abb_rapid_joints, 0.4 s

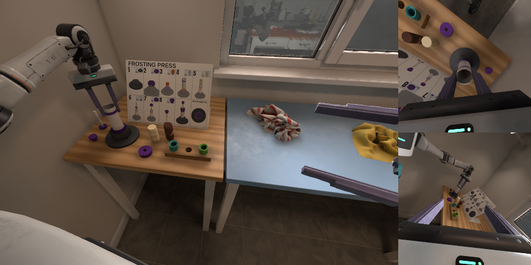R joints 21 39 4 120 -69 74 -64, 417 -119 293, 20 97 -15, 90 -12 43, 128. L joints 81 62 -62 62 -104 105 -129, 501 539 148, 0 0 -100, -81 59 0, 45. Torso joints 384. Base. Camera 148 28 498, 69 25 -68, 34 -94 0
T_ROB_R: MoveAbsJ [20.8,38.5,4.0,119.6,-68.7,73.9,-64.1], vmax, fine, tool0;
T_ROB_R: g_MoveTo 128.0;
T_ROB_L: MoveAbsJ [80.9,61.6,-62.0,61.8,-103.6,105.4,-128.6], vmax, fine, tool0;
T_ROB_L: g_MoveTo 44.6;
Set_torso [384.1];
Set_base [0.0,0.0,0.0];

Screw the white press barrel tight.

T_ROB_L: MoveAbsJ [80.9,61.6,-62.0,61.8,-103.6,105.4,-129.6], vmax, fine, tool0;
T_ROB_L: g_MoveTo 61.7;
